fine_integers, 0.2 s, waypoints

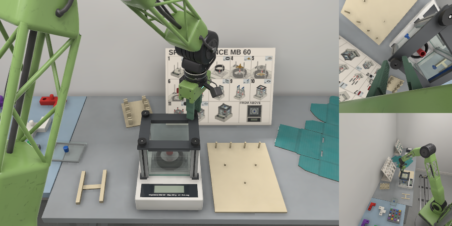R 755 -18 204, 0 0 -100, -100 -8 0, 33. Base. Camera 130 -398 814, 61 47 -64, 60 -80 -1
75456,-1799,20428,-23086,21291,-63,3331,0,0,0

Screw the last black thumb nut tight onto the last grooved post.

75432,-1802,20400,-26574,16724,-59,3331,-12,14,2
